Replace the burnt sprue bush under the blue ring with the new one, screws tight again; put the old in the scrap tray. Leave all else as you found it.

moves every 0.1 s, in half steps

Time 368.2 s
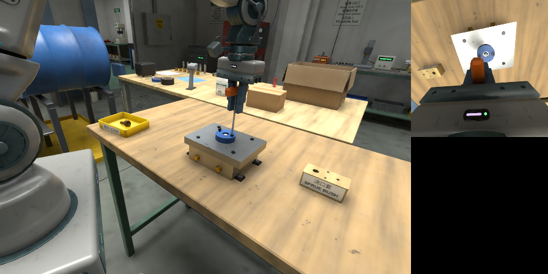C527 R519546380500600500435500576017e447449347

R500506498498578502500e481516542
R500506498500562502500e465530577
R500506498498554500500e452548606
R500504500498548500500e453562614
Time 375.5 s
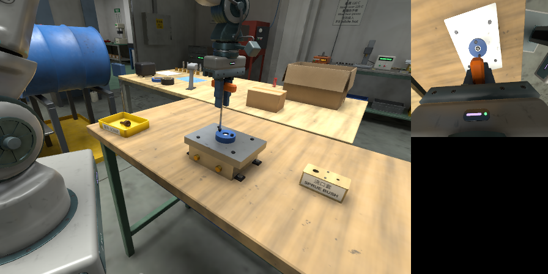C527 R511545387500600501424501435017e439449351

R500506500498622502500
R500506500498622500500
R500506500498622500500
R500506498500620500500
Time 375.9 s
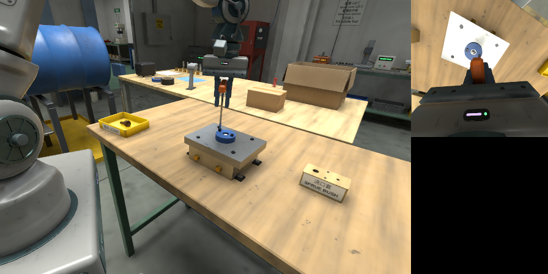C527 R511545387500600500401500516017e435452358

R500506500500612500500e479524543
R500506500498574500500
R500506500498530500500
hold
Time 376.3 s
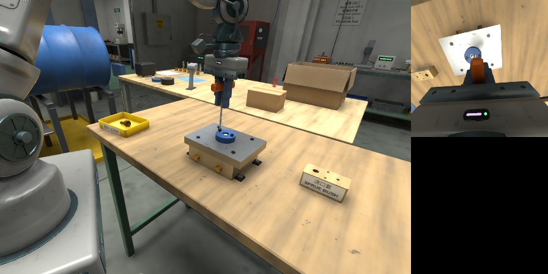C527 R511545387500600500431500573017e431455364

hold
R500496500
R500490500498490500500
R500490500500450500500
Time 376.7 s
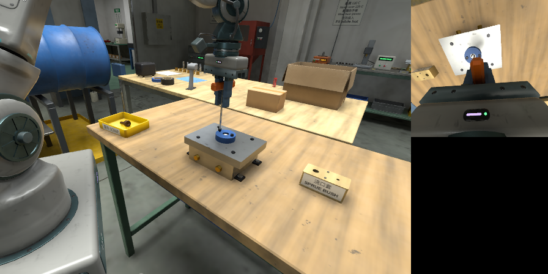C527 R511544387500600500430500571017e431455364

R500494498500406500500
R502498498500382500500
R500500500500376500500
R500500500500376500500
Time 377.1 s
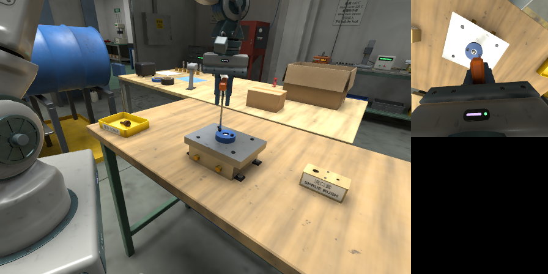C527 R511544386500600500400500504017e435451356

R500498500502376500500
R500498500502376502500
R500500500500376500500
R500500500500376500500e512494483
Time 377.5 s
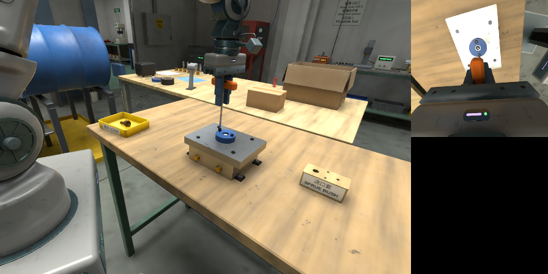C527 R511544387500600500434500425017e440448349

R500500500500376500500
R500500500500376500500
R500500500500376500500
R498500500500376500500
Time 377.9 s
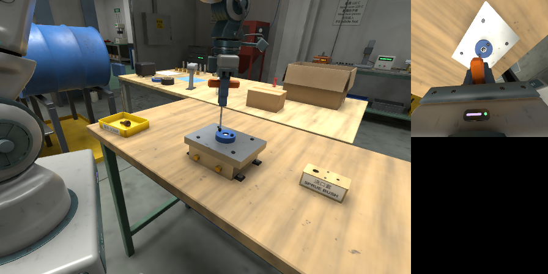C527 R511544387500600500505500400017e443447345

R500498500500376500500
R500498500500376500500
R500498500500376500500
R500500500500376500500
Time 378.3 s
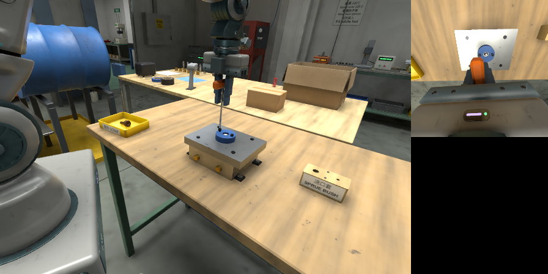C527 R511543387500600500587500450017e445447342

R500500500500376500500
R500500500502376500500e507498491
R500500500502376500500
R500500500500376500500
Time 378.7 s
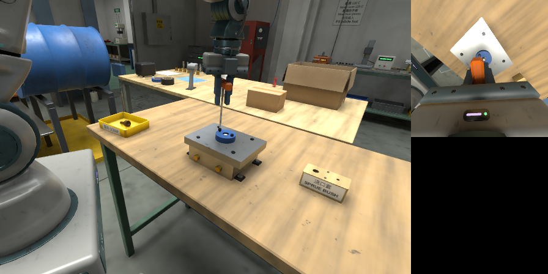C527 R511543387500600500597500525017e447446339

R500498498500376500500
R500498500500376500500
R500500500500384500500
R500500500500424500500
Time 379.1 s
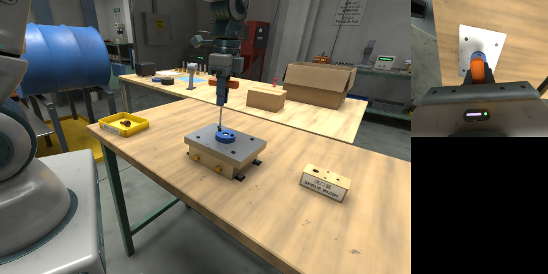C527 R511543387500600500533500594017e450446337

hold
hold
R500500500500500500500
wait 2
R500502500
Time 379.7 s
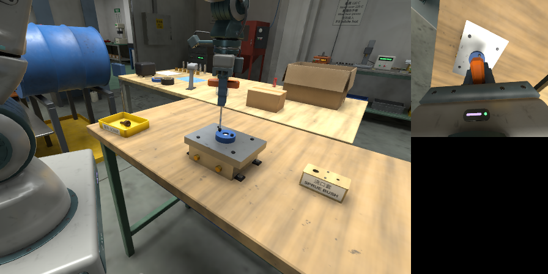C527 R511543387500600500520500598017e450446336

R500504500
R500508500
R500512498500508500500
R500510498500548500500
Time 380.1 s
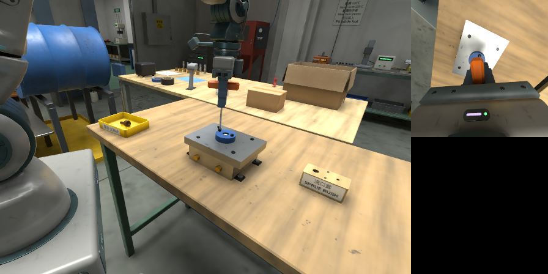C527 R511545387500600500521500598017e450446337

R502504500500594500500
R502504500500618500500
R502504500500624500500e486504520
R500504500500626500500
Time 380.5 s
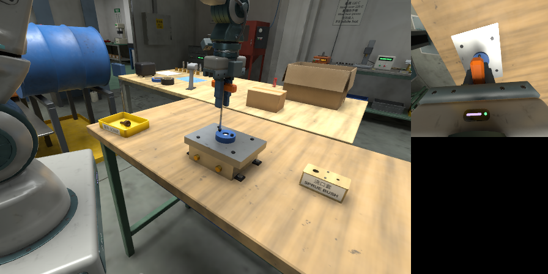C527 R511545387500600500575500566017e448446339

R500504500498626500500
R500504500498626500500
R500504498500626500500
R500504498500626500500
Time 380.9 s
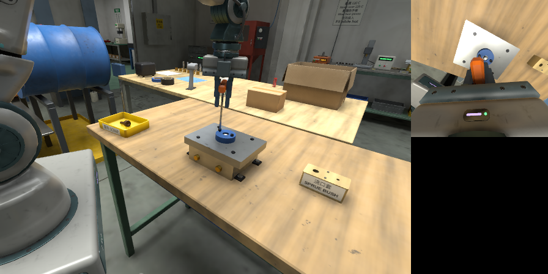C527 R511545387500600500596500472017e446447342

R500504498500626502500
R500502500498626502500e487506524
R500502500498626502500
R500502500498624500500
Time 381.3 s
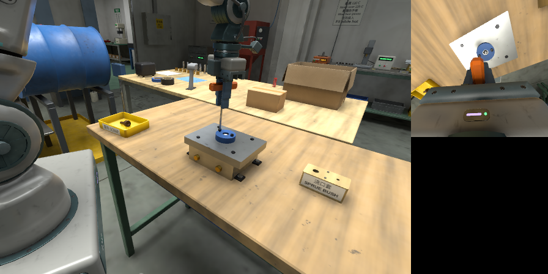C527 R511545387500600500538500408017e443448345

R500502498500624500500
R500502498500624500500
R500502500500626500500e481508528
R500502500498626500500
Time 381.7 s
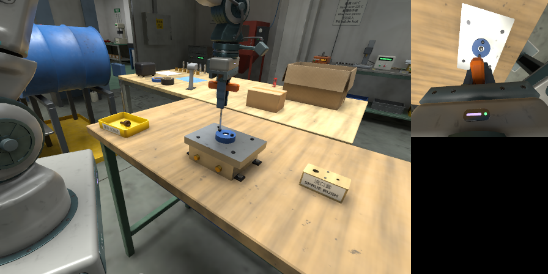C527 R511545386500600501453501412017e440449349

R500502500498624500500
R500502500500624500500
R500502498500624500500
R500502500500624500500e479518541
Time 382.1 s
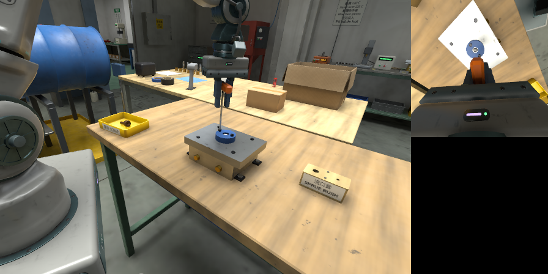C527 R511545386500600501402500481017e436451355

R502502500498624500500
R502502500498624500500
R502502500498616500500
R500502498500576500500
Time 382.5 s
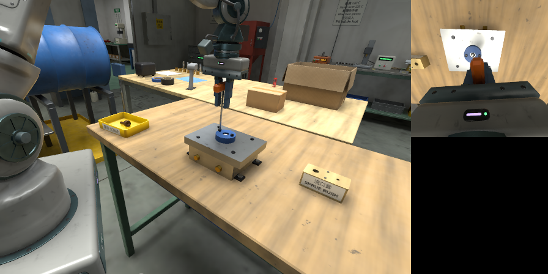C527 R511545387499600500416499555017e432455364

hold
hold
R502502500498500500500
hold
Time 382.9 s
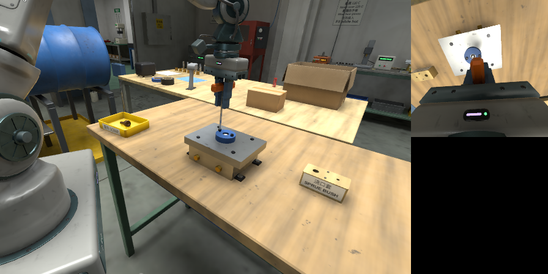C527 R511545386500600501431499573017e431456365

hold
R500494498
R500486498500490498500
R500486500500450498500
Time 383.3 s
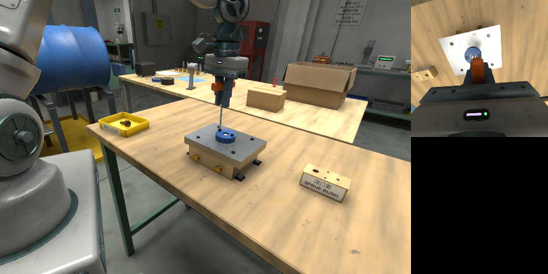C527 R511544386500600500430500571017e431455364

R500494500500406500500
R502500500500382500500
R502500500502376500500
R498498500502376500500
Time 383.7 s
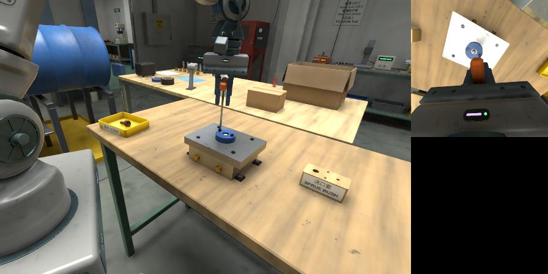C527 R511544386500600500400500504017e435451357

R500498500500376500500e517488472
R500500500500376500500
R500500500500376500500
R500500498500376500500
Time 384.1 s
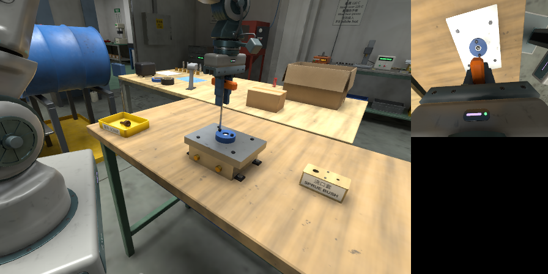C527 R511544387500600500426500433017e439449350

R500498500500376500500
R500500500500376500500
R500500500500376500500
R500500500500376500500
